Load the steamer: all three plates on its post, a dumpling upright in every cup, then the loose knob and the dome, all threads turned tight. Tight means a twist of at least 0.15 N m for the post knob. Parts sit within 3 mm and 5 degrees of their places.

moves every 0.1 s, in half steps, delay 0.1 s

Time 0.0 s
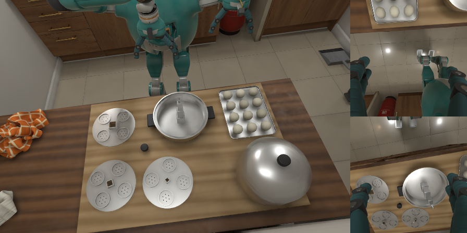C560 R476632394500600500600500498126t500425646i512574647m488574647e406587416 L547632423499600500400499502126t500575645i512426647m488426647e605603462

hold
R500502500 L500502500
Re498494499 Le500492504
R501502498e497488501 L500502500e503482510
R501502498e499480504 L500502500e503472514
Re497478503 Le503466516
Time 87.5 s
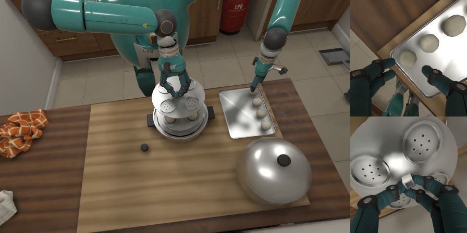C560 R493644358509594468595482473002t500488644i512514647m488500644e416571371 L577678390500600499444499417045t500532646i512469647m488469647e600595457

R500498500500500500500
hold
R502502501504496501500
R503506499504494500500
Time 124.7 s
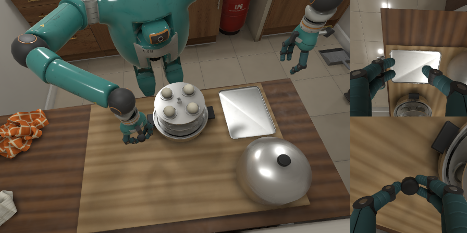C560 R459667329500600500577500564023t500480645i512519647m488520646e394595364 L592637379500600499508499400045t500532646i512469647m488469646e597585454

R526450522500442500500
R530454524500442500500
R531458526500442500500
R532460529502442501500
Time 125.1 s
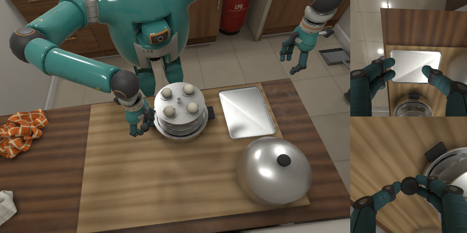C560 R464656334500600500542500591023t500480645i512519647m488520646e396590364 L592637379500600499508499400045t500532646i512469647m488469646e597585454

R534460530502442501500e523482502
R533460527500444500500e522480504
R533460527500444500500e522484504
R534460530500442500500e525486503
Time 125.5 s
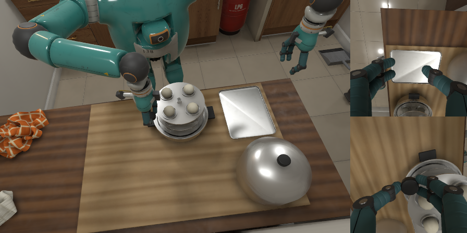C560 R471647340500600500500500600023t500480645i512519647m488520646e401587365 L592637379500600499508499400045t500532646i512469647m488469646e597585454

R534470530500442500500e525490501
R536474530500442500500
R539478534500444500500
R540490536500444500500
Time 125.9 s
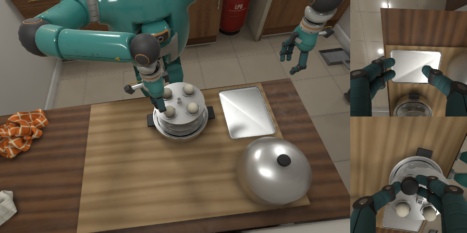C560 R480640347500600500453500588023t500480645i512519647m488520646e408585365 L592637379500600499508499400045t500532646i512469647m488469646e597586454

R542502537501442498500
R542508537501442498500e536506501
R542512537500444500500e540504502
R541514534500448500500e538508501
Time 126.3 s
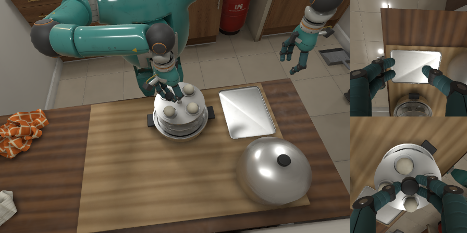C560 R490641355500600500420500560023t500480645i512519647m488520646e416586365 L592637379500600499508499400045t500532646i512469647m488469646e597585454

R531516526502460501500e528512500
R518506515500474500500
R508504507
R501504503501498498500
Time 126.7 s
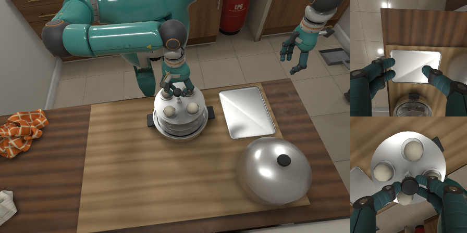C560 R494643359500600500409500542023t500480645i512519647m488520646e420587365 L592637379500600499508499400045t500532646i512469647m488469646e597585454

R500500500
R500498500500500500500
R500500500
R502504501
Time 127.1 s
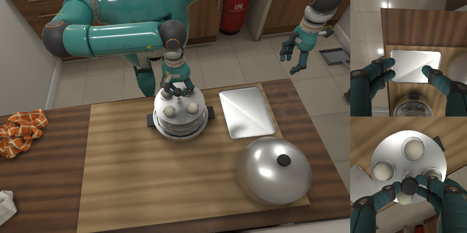C560 R494643359500600500409500541023t500480645i512519647m488520646e420587365 L592637379500600499508499400045t500532646i512469647m488469646e597585454

R502508501
R503508499
R502508501
R502510501
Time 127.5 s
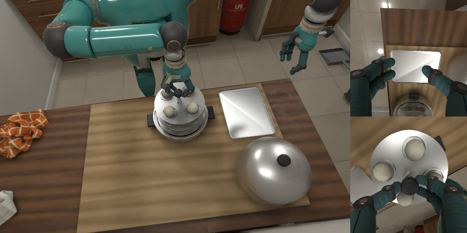C560 R495644359500600500409500542023t500480645i512519647m488520646e421588365 L592637379500600499508499400045t500532646i512469647m488469646e597585454

R502510501
R500510500
R500510500
R500510500
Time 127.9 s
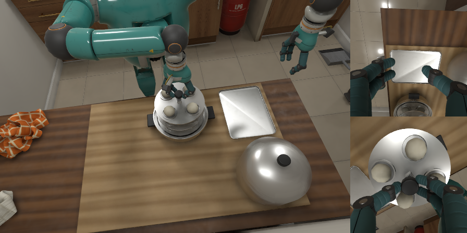C560 R495647359500600500409500542023t500480645i512519647m488520646e421590364 L592637379500600499508499400045t500532646i512469647m488469646e597585454

R500510500
R500510500
R500510500
R500510500
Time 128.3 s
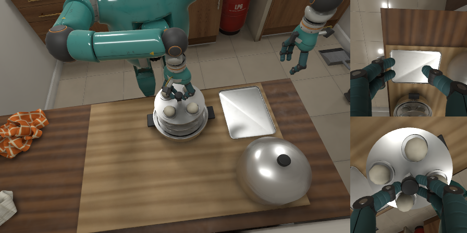C560 R495649359500600500409500542023t500480645i512519647m488520646e421591364 L592637379500600499508499400045t500532646i512469647m488469646e597585454

R500500500
hold
hold
hold
hold
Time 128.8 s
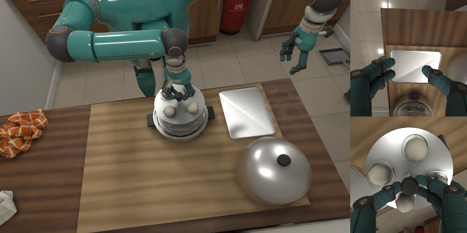C560 R495649359500600500409500542023t500480645i512519646m488520646e421591364 L592637379500600499508499400045t500532646i512469647m488469646e597585454

hold
R502500501500502500500
R502500501500520500500t500516494i500488496m500489497
R502500501498542499500t500519492i500485495m500487496
R500500500500572500500m500486496
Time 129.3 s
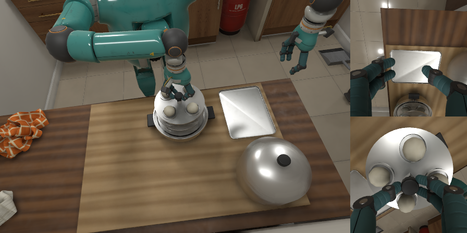C560 R495649359500600500417500555022t500481645i512519646m488520646e421591364 L592637379500600499508499400045t500532646i512469647m488469646e597585454

R500500500500600500500m500486495e500484504
R500500500500614500500
R500500500500616500500e500480506
R500500500500614500500
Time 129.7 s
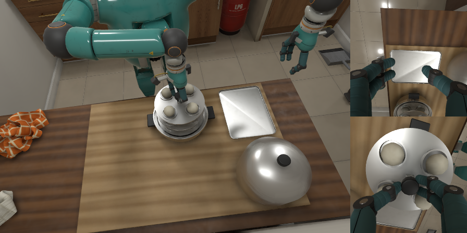C560 R495649359500600500471500596022t500481645i512519646m488520646e421588365 L592637379500600499508499400045t500532646i512469647m488469646e597585454

R500500500500616500500e502480507
R502500501500616500500
R502500501498616499500e504478508
R502500501498616499500
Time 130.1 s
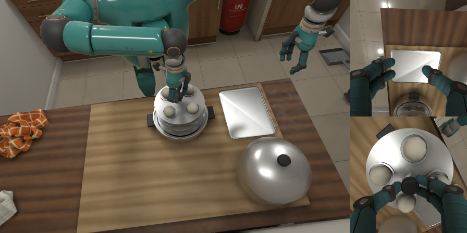C560 R494649359500600500554500584022t500481645i512519646m488520646e421584366 L592637379500600499508499400045t500532646i512469647m488469646e597585454

R502500501500616500500e501478509
R502500501500616500500
R503500499500616500500e505478510
R503500499498616499500
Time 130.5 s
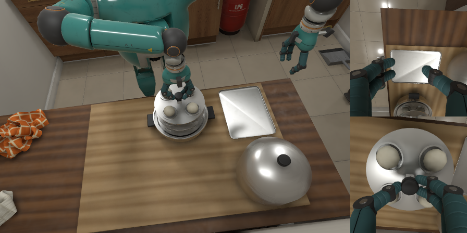C560 R494649360499600500599501513022t500481645i512519646m488520646e421580368 L592637379500600499508499400045t500532646i512469647m488469646e597585454

R503500499498616499500e506474513
R503500499498614499500
R503500499500614500500e507474515
R503500499500616500500
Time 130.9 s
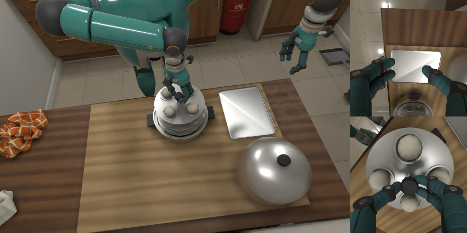C560 R494649360500600500575500434022t500481645i512519646m488520646e423575370 L592637379500600499508499400045t500532646i512469647m488469646e597586454

R503502499498616499500e508472518
R501502498498616499500
R501500498500616500500e514472520
R501500498500616500500
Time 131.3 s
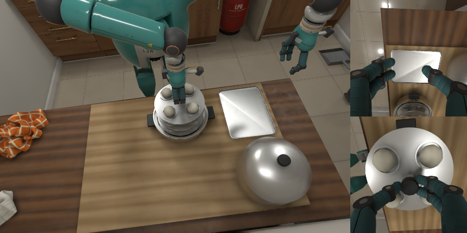C560 R495649360500600500498500400022t500481645i512519646m488520646e425569374 L592637379500600499508499400045t500532646i512469647m488469646e597585454

R501502498500616500500e517470523
R501502498500616500500
R501502498500612500500
R501500498500592500500
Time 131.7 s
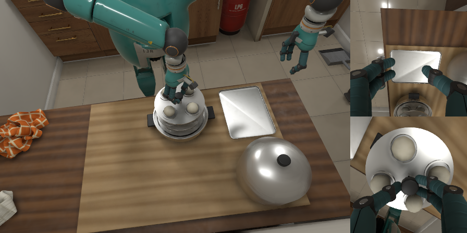C560 R495649360500600500422500437022t500481645i512519646m488520646e429563379 L592637379500600499508499400045t500532646i512469647m488469646e597585454

R501500498500564500500e513484517
R500500500497534501500
R500500500
R500500500500502500500
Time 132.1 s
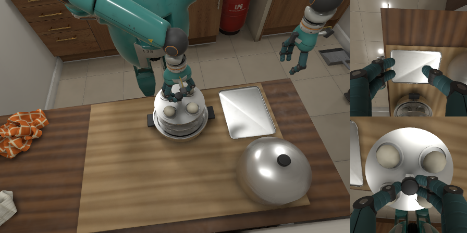C560 R495649360500600499404499473022t500481645i512519646m488520646e432560382 L592638379500600499508499400045t500532646i512469647m488469646e597586454

hold
Rt500515494i500489496m500490497
R500502500500496500500t500505498i500496499m500497499
R500502500500488500500t500499500i500501500m500501500
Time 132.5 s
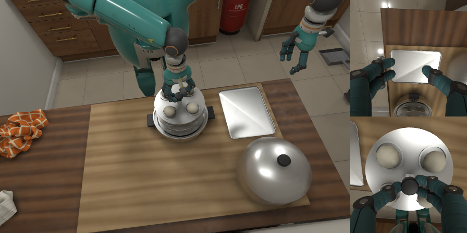C560 R495649360500600500404500473022t500481645i512519646m488520646e432560382 L592637379500600499508499400045t500532646i512469647m488469646e597586454

R498500499500466500500t500498500i500502500m500502500
R497502497500442500500t500497500i500503500m500503500
R499502497502414501500t500497500i500503500m500503500e484520479
R498500499502394501500
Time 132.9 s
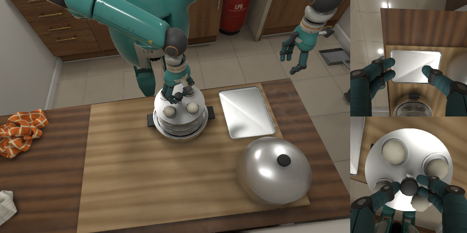C560 R495650359500600500424500436029t500476646i512522647m488523646e429563379 L592637379500600499508499400045t500532646i512469647m488469646e597585454

R500498500500386500500m500499500
R500502500500382500500m500499500e485528477
R500500500500382500500
R500500500500382500500e487524483
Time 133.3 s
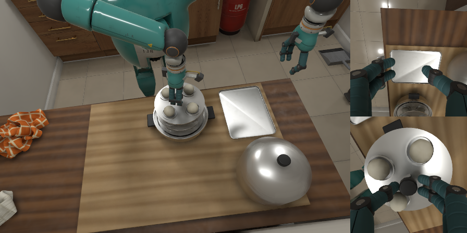C560 R495649359500600500489500401031t500475646i512524647m488523646e426567375 L592638379500600499508499400045t500532646i512469647m488469646e597585454

R500500500500382500500
R500500500500382500500e491526484
R500500500500384500500
R500500500500382500500e492524486
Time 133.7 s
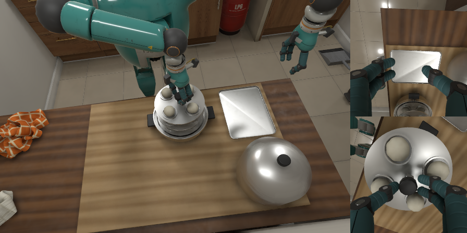C560 R495649359500600500570500428031t500475646i512524647m488523646e423573371 L592637379500600499508499400045t500532646i512469647m488469646e597585454

R500502500502382501500
R500500500499382502500t500501499e497520490
R500500500500382500500
R502500501500382500500e497522490
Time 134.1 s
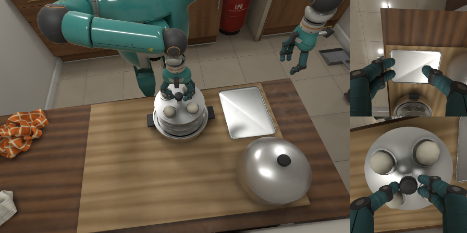C560 R495649359500600500598500519031t500476645i512524647m488523646e422580368 L592637379500600499508499400045t500532646i512469647m488469646e597585454

R500502500500382500500
R500500500500382500500e498518493
R500500500500382500500t500500501
R502500501500382500500t500499501i500501500
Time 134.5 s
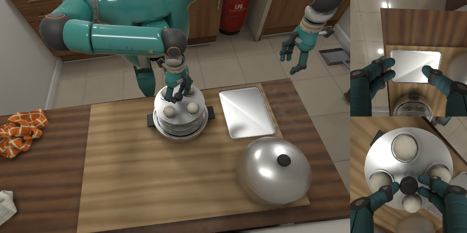C560 R495649359500600500547500588030t500476645i512524647m488523646e421584366 L592637379500600499508499400045t500532646i512469647m488469646e597585454

R499502502499382502500m500501501e500518494
R500500500499382502500t500499500
R500498500500382500500t500499500m500501500e500514496
R500500500500384500500t500505500i500495500m500496500
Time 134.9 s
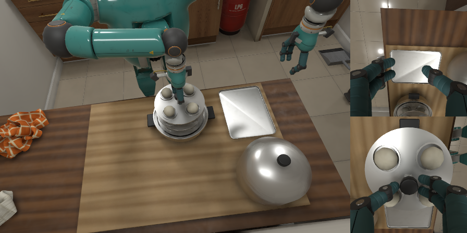C560 R495649359500600500473500596032t500475646i512524647m488524647e421587365 L592637379500600499508499400045t500532646i512469647m488469646e597585454

R500500500500400500500m500495500
R500502500500420500500t500505500i500495500m500495500e501510496
R500502500500448500500t500500499i500494500m500495500
R500500500500472500500t500504499i500497499m500497499
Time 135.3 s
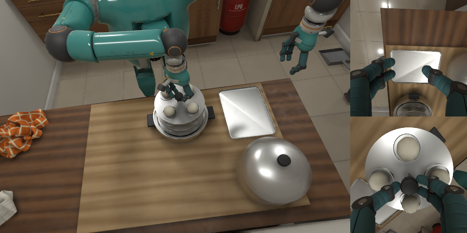C560 R495649359500600500416500555025t500478646i512520647m488520647e420591364 L592638379500600499508499400045t500532646i512469647m488469646e597585454

R500500500500492500500t500512496i500492497m500492497
R500502500500508500500t500520493i500487495m500488495
R500500500500532500500t500521492i500485495m500486495
R500500500500556500500i500485495m500486495
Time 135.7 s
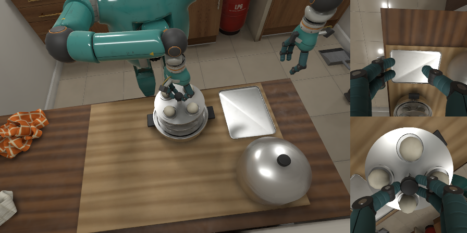C560 R495649359500600500417500556022t500480645i512519646m488519646e420591364 L592637379500600499508499400045t500532646i512469647m488469646e597585454

R500500500500584500500e500484504
R500500500500606500500
R500500500500616500500e502480507
R499500502500618500500
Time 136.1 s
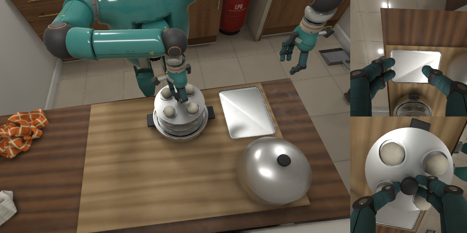C560 R495649359500600500470500595022t500480645i512519646m488519646e421589365 L592637379500600499508499400045t500532646i512469647m488469646e597585454

R499500502500618500500
R502500501500618500500e502480507
R502500501500618500500
R502500501500618500500e504478508
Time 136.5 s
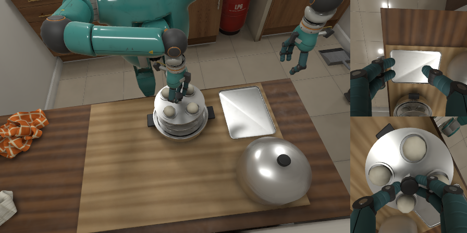C560 R494649359499600500564501577022t500480645i512519647m488519646e421584367 L592637379500600499508499400045t500532646i512469647m488469646e597585454

R502500501501618498500
R502500501498616499500e503478510
R502500501498618499500
R504500500500618500500e506476513
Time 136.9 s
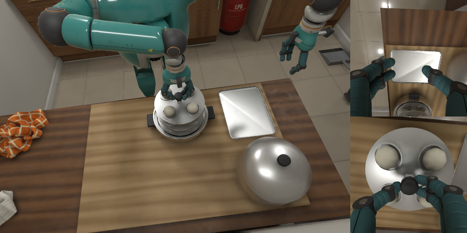C560 R494649360500600500600500500022t500480645i512519646m488519646e422579368 L592637379500600499508499400045t500532646i512469647m488469646e597585454

R503500499501618498500
R503500499498618499500e508474514
R503500499498618499500
R503500497500618500500e511472517
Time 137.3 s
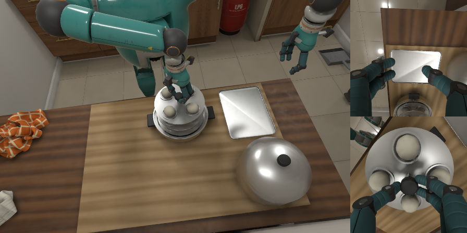C560 R494649360499600500572500430022t500480645i512519646m488518646e423575370 L592638379500600499508499400045t500532646i512469647m488469646e597585454

R503500497501618498500
R501500496498618499500
R501500496498618499500e512472519
R501502496498618499500
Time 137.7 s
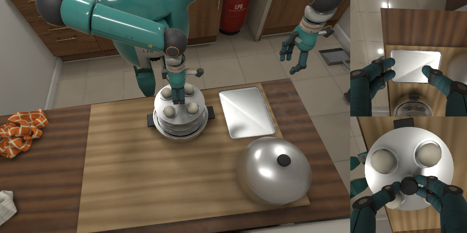C560 R495650360500600500481500402022t500480645i512519646m488518646e426568375 L592637379500600499508499400045t500532646i512469647m488469646e597585454

R501502496500618500500e517470523
R500500496500618500500
R499500497498618499500
R499502497497614501500e522474527
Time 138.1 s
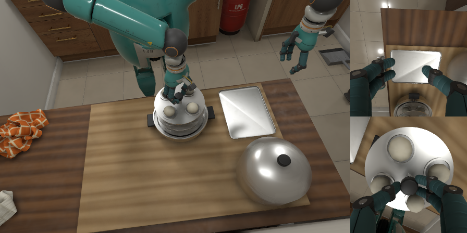C560 R495650360500600500412500452022t500480645i512519647m488519646e429562380 L592637379500600499508499400045t500532646i512469647m488469646e597585454

R499502497499592502500
R499500497500564500500
R499500497500534500500
R499500497500512500500
